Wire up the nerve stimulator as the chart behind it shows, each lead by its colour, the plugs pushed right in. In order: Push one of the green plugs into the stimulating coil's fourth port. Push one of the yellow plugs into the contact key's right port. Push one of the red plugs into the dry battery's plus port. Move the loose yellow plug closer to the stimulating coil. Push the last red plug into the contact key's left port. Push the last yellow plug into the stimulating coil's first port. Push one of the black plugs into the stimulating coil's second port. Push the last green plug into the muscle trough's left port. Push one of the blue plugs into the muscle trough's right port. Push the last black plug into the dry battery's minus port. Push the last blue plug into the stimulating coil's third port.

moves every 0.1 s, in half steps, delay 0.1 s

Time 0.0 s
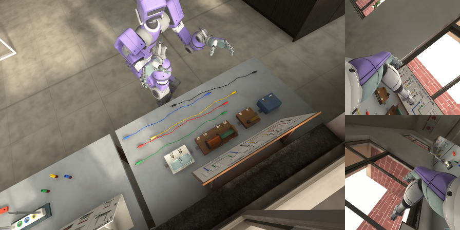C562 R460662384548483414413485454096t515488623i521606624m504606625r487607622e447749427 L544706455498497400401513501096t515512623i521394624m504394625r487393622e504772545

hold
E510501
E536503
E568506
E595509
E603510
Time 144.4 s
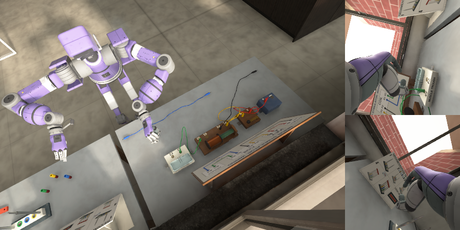C562 R326728314487577437555453431013t517527607i517567608m506543574r490540566e248701389 L446750345566565463511541591013t517473607i517433608m507456574r490460566e462705442

L430484543479498532500e505516512
L435490538485498533500e502512505
L442496533492498537500e503510506
L450502530500498538500
L455504526502498539500
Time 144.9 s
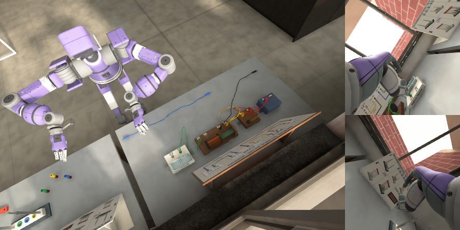C562 R326728314487577437555453431013t517527607i517567608m506543574r490540566e248700389 L429747355545576454494554584013t517473607i517433608m507456574r490460566e464710445

L457506525504500540500
L457510525506500541500
L460514524506500539500
L461518523506498539500e503510508
L461520523508498540500
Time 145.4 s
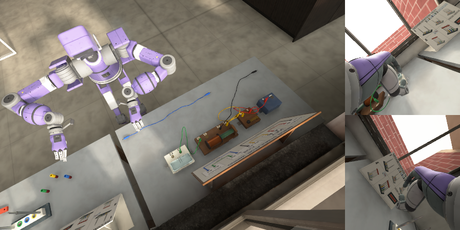C562 R326728314487577437555453431013t517527607i517567608m506543574r490540566e248700389 L417750362516589458476545586013t517473607i517433608m507456574r490460566e465713447

L462522521506500541500
L463528519506500541500
L467534516506500541500
L468536513506500539500
L471538512506500539500
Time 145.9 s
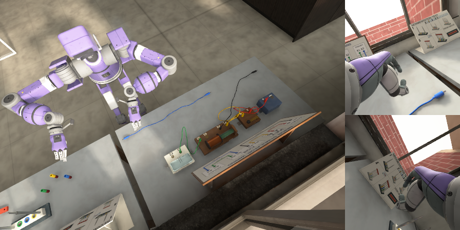C562 R326728314487577437555453431013t517527607i517567608m506543574r490540566e248700389 L406757367483591463461529588013t517473607i517433608m507456574r490460566e466719451

L475542509506498541500e503526524
L480546508506498541500e501530528
L484548505506500539500e502532530
L487548502505500539500e500532530
L490538502504498531500
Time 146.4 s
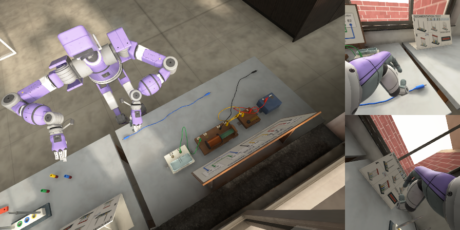C562 R326728314487577437555453431013t517527607i517567608m506543574r490540566e248700389 L399768369453582467454509588013t517473607i517433608m507456574r490460566e466727458

L493528501504500522500
L496516500502500514500
L498508499
hold
hold
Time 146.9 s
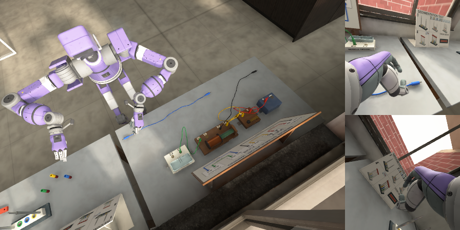C562 R326728314487577437555453431013t517527607i517567608m506543574r490540566e248700389 L398773369441574468453500588013t517473607i517433608m507456574r490460566e466731461

hold
L486512493503500495500
L470524484506500488500
L451542472510502481500
L445550467512502477500
L450552471510502481500e453520430
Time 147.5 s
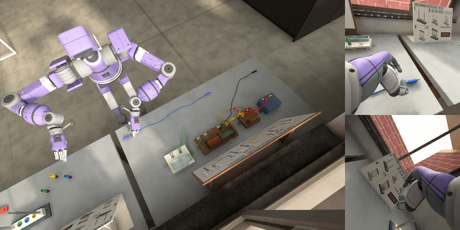C562 R326728314487577437555453431013t517527607i517567608m506543574r490540566e248700389 L391779365448581473454500589013t517473607i517433608m507456574r490460566e462734453

L463546481506500488500e462516451
L481534490
L490524497t501498500i501503500
L498514499t501495500i501505500
L498510499i501505500
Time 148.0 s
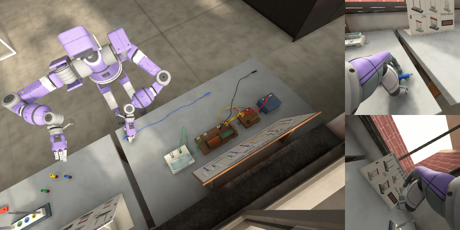C562 R326728314487577437555453431013t517527607i517567608m506543574r490540566e248700389 L384789362454586476454500589011t517472607i518434608m507456574r490460566e453739443

Lt500497500i500505500
Li500505500
Lt499499500i500505500
Lt500497500i501505500
Li500501500
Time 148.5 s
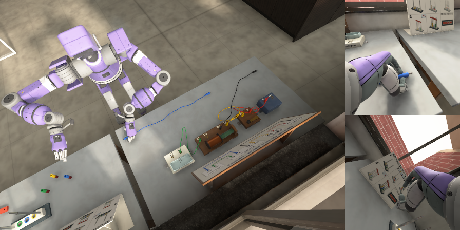C562 R326728314487577437555453431013t517527607i517567608m506543574r490540566e248700389 L384789361454586476454500589003t518468606i518442608m507456574r490460566e453739443

Lt500498498i501502498r500500499
L502498501t500495497i501506497m500500497r500500497
L502488501t500492496i501509495
L500470500t500494497i501506496m500500497r500500497
L500458500t500496498i501505498m500500497r500500497
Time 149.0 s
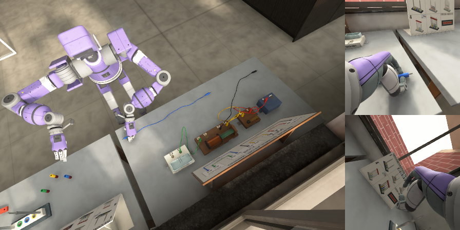C562 R326728314487577437555453431013t517527607i517567608m506543574r490540566e248700389 L384788362454586476454500589001t518466606i519444607m507456571r490460563e453739443

L500456500t500497499i500504499m500500497r500500497
L500462500m500500497r500500497e507474490
L500478500i501505498m500500497r500499497e504482493
L500490500m500500497
hold
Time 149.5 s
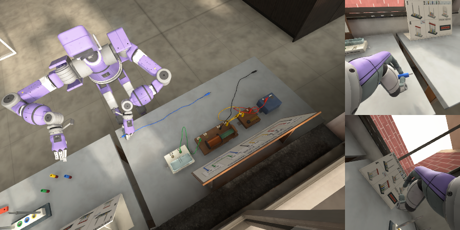C562 R326728314487577437555453431013t517527607i517567608m506543574r490540566e248700389 L384779362454586476454500589001t518466606i518443608m507456566r490459558e455734441

Lm500499498r500499498
L500500500501500498500
L506492501499502493500i501506497m500499498r500499499
L512482504498502487500r500499499
L521466507495504479500t501496498
L529456509493506469500
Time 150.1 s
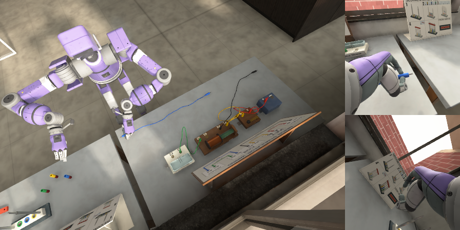C562 R326728314487577437555453431013t517527607i517567608m506543574r490540566e248700389 L386777362458587476454503589002t518466606i518443608m507455563r490457556e455733441

L536454505492508464500
L537458503491508461500
L537462499491506461500e509458491
L539462498492506460500e507456490
L541466494492506460500e507462495
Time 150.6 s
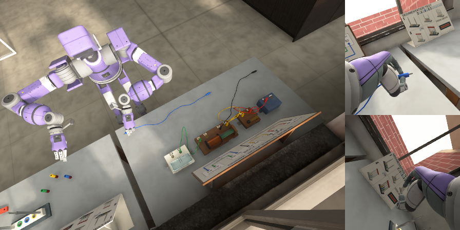C562 R326728314487577437555453431013t517527607i517567608m506543574r490540566e248700389 L395767363484594471464522591002t518466606i518443608m507455563r490457556e458723440

L542468493492508460500e507468499
L544472489492508460500e507468499
L545476487493506462500e506470501
L546478486493506462500
L545478483491508461500
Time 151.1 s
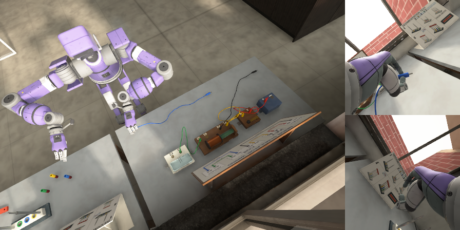C562 R326728314487577437555453431013t517527607i517567608m506543574r490540566e248700389 L407759360515592464480538590002t518466606i518443608m507455563r490457556e460715439

L546482481492508460500
L547484479492508460500
L550488479494508461500
L556488475494508461500e507480508
L564490468499510463500e510474512
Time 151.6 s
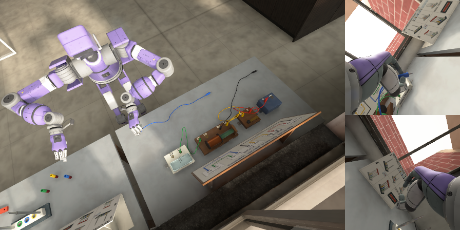C562 R326728314487577437555453431013t517527607i517567608m506543574r490540566e248700389 L421754355543579456502548588002t518466606i518443608m507455563r490457556e461710441

L571494460505512464500e510468512
L578500455513512466500
L582504451518512466500t500495498i501507496
L582512446519512467500t500494497
L580520442521514468500t501493497i502508495e489478483
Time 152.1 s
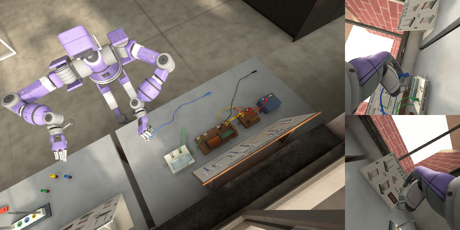C562 R326728314487577437555453431013t517527607i517567608m506543574r490540566e248700389 L440753345561565455525538589002t518466606i518443608m507455563r490457556e463703442

L576530441520514470500t501492496i502509494e480484469
L573536439520514470500t501491496i502510494
L561550444518512473500t501490496
L550554447517510477500
L535550459510506485500i502510494
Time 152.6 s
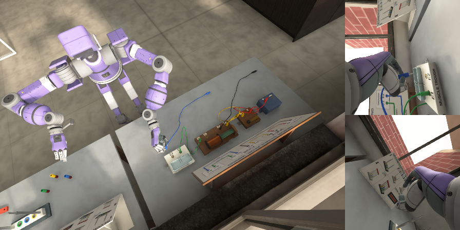C562 R326728314487577437555453431013t517527607i517567608m506543574r490540566e248700389 L460760330573554458542512590001t518466606i519444608m507455563r490457556e458702435

L519536472505502491500
L507522486
Lt501494497i502508495
Lt500497499i501505497
L499500502
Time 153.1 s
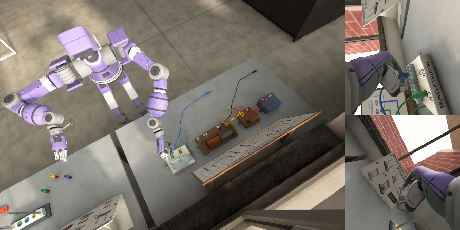C562 R326728314487577437555453431013t517527607i517567608m506543574r490540566e248700389 L465768323576551459545504589001t518466606i519444608m507455563r490457556e453707429

hold
Lt500496498
hold
hold
hold
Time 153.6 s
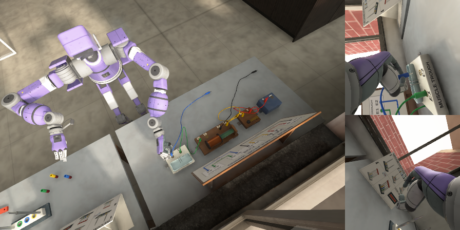C562 R326728314487577437555453431013t517527607i517567608m506543574r490540566e248700389 L465768324576551459545504589002t518466607i519444608m507455563r490457556e453707429

L500506500503502499500
L499514502504502497500
L499522502503500495500
L499526502504500493500
L497522501503500495500
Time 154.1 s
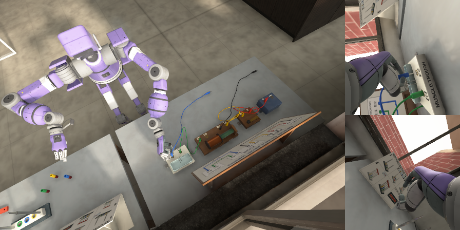C562 R326728314487577437555453431013t517527607i517567608m506543574r490540566e248700389 L465771324577550460545502589002t518466606i519444608m507455563r490457556e452708428

L499516502e494504495
L500510500
L500506500
L500506500
hold
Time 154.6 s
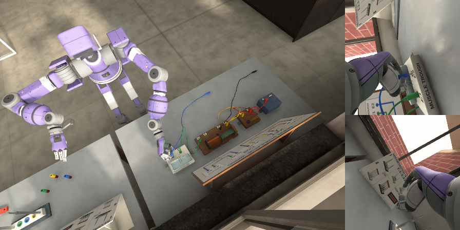C562 R326728314487577437555453431013t517527607i517567608m506543574r490540566e248700389 L465774324578549460546500589002t518466606i519444608m507455563r490457556e451710427

hold
hold
hold
L500506500t501490495i502510494m500501501r500500501
L502510501t503483490i504516489m500501502r500501502
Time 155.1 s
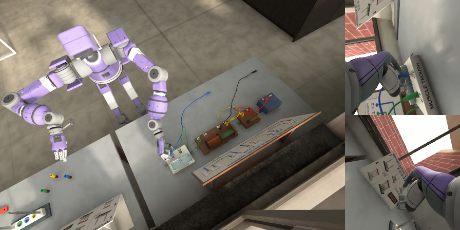C562 R326728314487577437555453431013t517527607i517567608m506543574r490540566e248700389 L465774324578549460546500589002t518466606i519444608m507455563r490457556e451710427

L502514501t504476485i506522483m500500501r500500501
L503518504t504474483i506524480
L503522504t504474482i506525479m500500499r500500499
L503522504i507526478m500500499r500500499
L503526504
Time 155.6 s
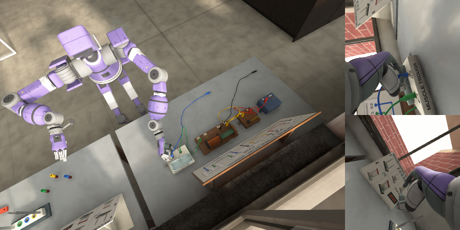C562 R326728314487577437555453431013t517527607i517567608m506543574r490540566e248700389 L465776324578548460546500589000t517464605i518443608m507455564r490457557e451712427

L500530504
L500532504
L503532504
hold
hold
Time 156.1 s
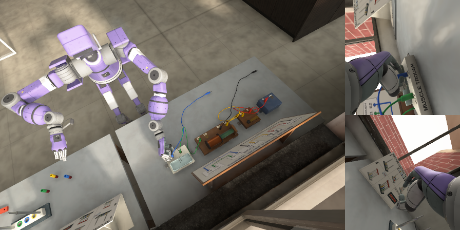C562 R326727314487577437555453431013t517527607i517567608m506543574r490540566e248700389 L466778324578548460545501589000t516463605i518442608m507455563r490457556e450714427

hold
L501518503
L501510503
L499500502
L499494502
L499492502
hold
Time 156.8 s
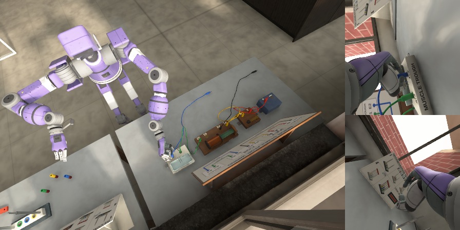C562 R326728314487577437555453431013t517527607i517567608m506543574r490540566e248700389 L466777324578549460546500589000t517464605i518442608m507455563r490457556e451713427

Lt504475481i507526479
hold
hold
hold
Lt502480487i505521485
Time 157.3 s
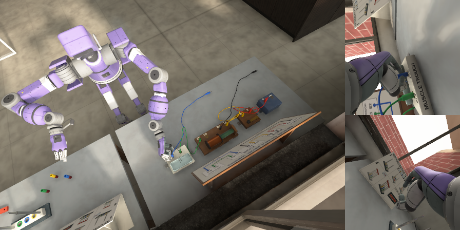C562 R326728314487577437555453431013t517527607i517567608m506543574r490540566e248700389 L466777324578549460546500589000t518464606i518442608m507455563r490457556e451713428

Lt501493496i502508496
Lt500501500i500499500
Lt500501500
Lt500502500i499498500
Lt500502499i500498499
Lt500505500i499495499m500500502r500501501
Lt499508501i499493499m500501505r500501505
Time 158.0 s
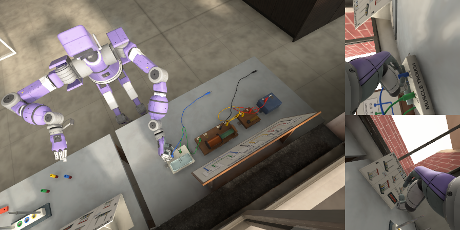C562 R326728314487577437555453431013t517527607i517567608m506543574r490540566e248700389 L466777324578549460546500589004t518466606i518440609m507455563r490457556e451713428

Lt499505501m500500506r500501505
Lm499500506r500501506
Lm499500505r500501505
Lm500501504r500501504
L497500501
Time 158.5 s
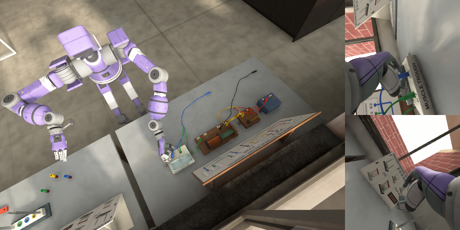C562 R326728314487577437555453431013t517527607i517567608m506543574r490540566e248700389 L466777324578549460546500589014t517473606i517433608m506456571r490459564e451713428

L488494505
R502500501 L481482510m500500501
R512500502501498494500 L476460519499498502500e515464510
R529500504502498488500 L474440527498496504500e520448517
R553500510504496479500 L479424541494492508500e529442531
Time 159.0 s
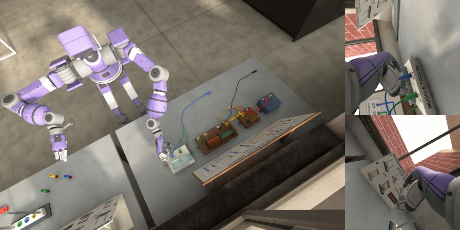C562 R327728314488577437554452431013t517527607i517567608m506543574r490540566e249700389 L462773327578549460545500589013t517473606i517432608m506457574r490460566e453709429

R575500517508494472500 L487414552491488513500e534442543
R588504526509492466500 L499414563488482519500e538446556
R589504533508490463500 L507418569487480520500
R591504538508490463500 L516422578485478519500
R588504544508490463500 L522428584485478519500
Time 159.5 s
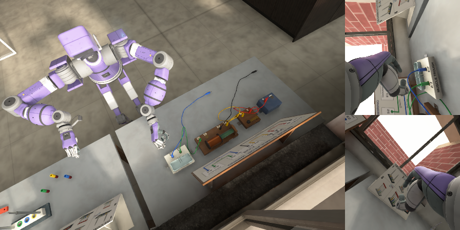C562 R346728319511581442545444431013t517527607i517567608m506543574r490540566e256698381 L460753340576555465534513593013t517473606i517432608m506457574r490460566e461696441

R589506549509492462500e544496464 L531434588484478521500
R586506552509492462500 L535442588484478521500
R583506553510492464500 L539448590485478519500
R582508554511490465500 L542454592487478520500e521494599
R584508560516490470500e564506464 L546456594484478521500
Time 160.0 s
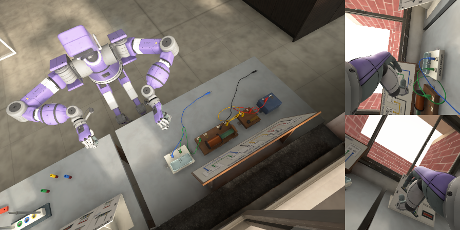C562 R369729331540576450531437429013t517527607i517567608m506543574r490540566e267698372 L466737363571564470513530595013t517473606i517432608m506457574r490460566e471692464

R581510561522492475500 L548462593484478521500
R580510562529492484500 L553466593485478519500
R579512561532492490500e574498471 L557474590487478520500
R575510564534492495500e578488475 L558484584487480520500
R574512566538492497500e576490479 L557492573488482519500
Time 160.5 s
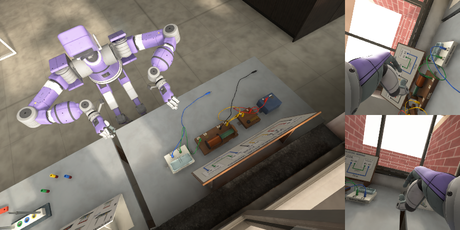C562 R389732346558575467525445420013t517527607i517567608m506543574r490540566e284699364 L477728384565571474491542590013t517473606i517432608m506457574r490460566e472695492

R570516568538490497500e574496484 L546502554491486513500
R568516569538490497500e569498489 L532504530494490508500e490516536
R562518571538490497500e569506493 L516502513
R559522574538492497500e562510494 L507500504
R548530577537492499500e556520496
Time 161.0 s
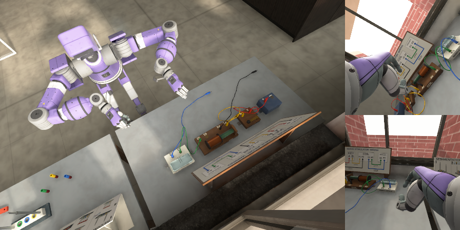C562 R409736367562579500531476408013t517527607i517567608m506543574r490540566e303698360 L489727399559577475474547584013t517473606i517432608m506457574r490460566e470701506

R537526571533492497500e546522499
R522526557526494498500e530524500
R513514536515496497500
R503510520
R501504507503498499500
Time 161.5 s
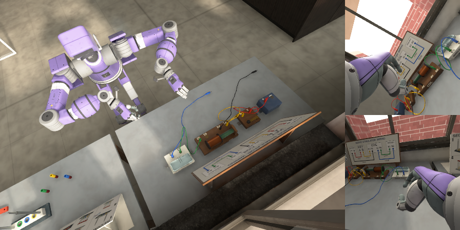C562 R418742383563575523535499406013t517527607i517567608m506543574r490540566e313703359 L489727399559577475474547584013t517473606i517432608m506457574r490460566e470701506

hold
hold
hold
B500501500
B500503500
B500505500
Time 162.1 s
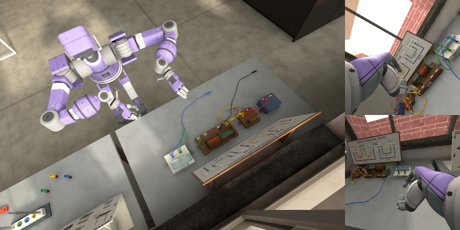C562 R418742384563574524536500407013t517527607i517567608m506543574r490540566e313704359 L489727399559577475474547584013t517473606i517432608m506457574r490460566e470701506

B500507500
B500508500
B501510500
B501512500
B501514500
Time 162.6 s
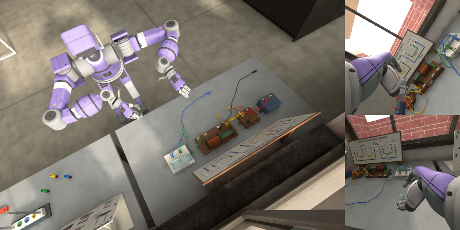C562 R421742386563574524536500407013t517527607i517567608m506543574r490540566e316704361 L492727401559577475474547584013t517473606i517432608m506457574r490460566e473701508

B500516500
B500518500
B500520500
B501521500
B501522500
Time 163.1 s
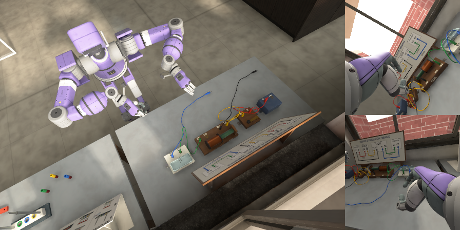C562 R428742390563574524536500407013t517527607i517567608m506543574r490540566e324704364 L500727404559577475474547584013t517473606i517432608m506457574r490460566e481701511

B501524500
B501526500
B501528500
B501529500
B501531500
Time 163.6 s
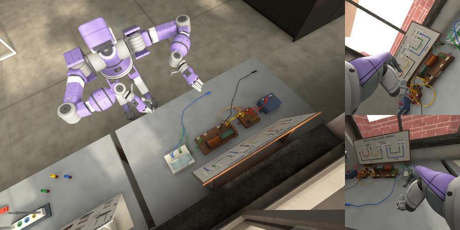C562 R439742394563574524536500407013t517527607i517567608m506543574r490540566e335704370 L510727409559577475474547584013t517473606i517432608m506457574r490460566e492701517

B501532500
B501533500
B501534500
B501535500
B501537500
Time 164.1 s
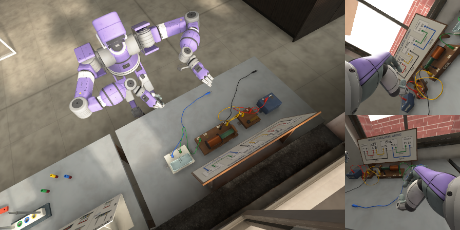C562 R455742402563574524536500407013t517527607i517567608m506543574r490540566e350704377 L526727417559577475474547584013t517473606i517432608m506457574r490460566e507701524

B501538500
B501539500
B501539500
B501540500
B501541500
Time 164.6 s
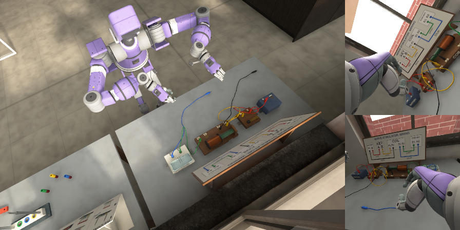C562 R472742411563574524536500407013t517527607i517567608m506543574r490540566e368704385 L543728425559577475474547584013t517473606i517432608m506457574r490460566e524701532

B501541500
B501542500
B501543500
B502543500
B502543500
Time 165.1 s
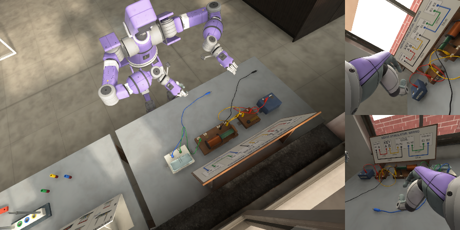C562 R491742420563574524536500407013t517527607i517567608m506543574r490540566e387704395 L563727435559577475474547584013t517473606i517432608m506457574r490460566e544701542

B501543500
B501544500
B501544500
B501544500
B501544500
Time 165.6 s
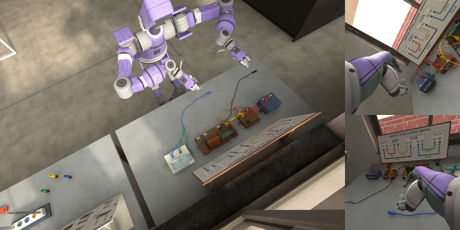C562 R509742429563574524536500407013t517527607i517567608m506543574r490540566e407704404 L581727443559577475474547584013t517473606i517432608m506457574r490460566e563701551

B502543500
B502542500
B501542500
B501542500
B501542500
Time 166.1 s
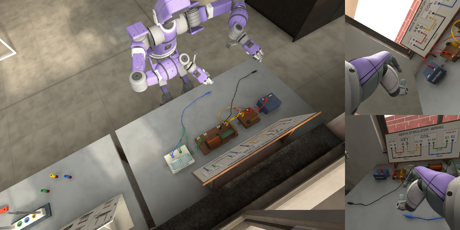C562 R531742439563574524536500407013t517527607i517567608m506543574r490540566e427704414 L603728454559577475474547584013t517473606i517432608m506457574r490460566e583701561

B501542500
B501540500
B501539500
B502538500
B501538500
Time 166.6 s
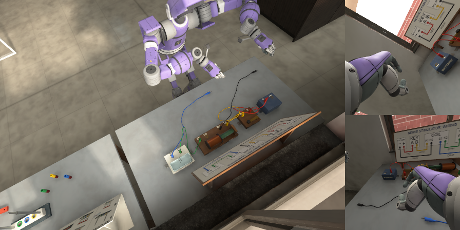C562 R550742449563574524536500407013t517527607i517567608m506543574r490540566e445704423 L621728463559577475474547584013t517473606i517432608m506457574r490460566e602701570

B501537500
B501535500
B501534500
B501533500
B501531500
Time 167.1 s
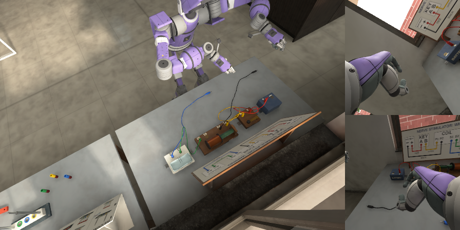C562 R567742457563574524536500407013t517527607i517567608m506543574r490540566e462704431 L638727471559577475474547584013t517473606i517432608m506457574r490460566e619701578

B501530500
B501529500
B501528500
B501526500
B501524500
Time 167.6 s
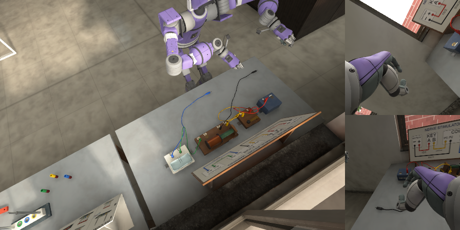C562 R581742463563574524536500407013t517527607i517567608m506543574r490540566e476704438 L652728478559577475474547584013t517473606i517432608m506457574r490460566e633701585

B501523500
B500520500
B500519500
B500517500
B501516500
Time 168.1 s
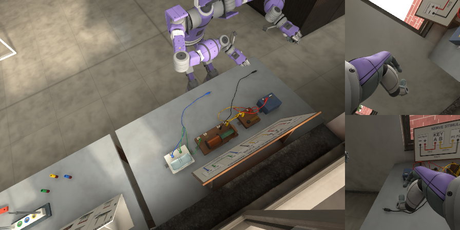C562 R591742468563574524536500407013t517527607i517567608m506543574r490540566e486704443 L662728483559577475474547584013t517473606i517432608m506457574r490460566e643701590

B501514500
B501512500
B500510500
B500508500
B500506500
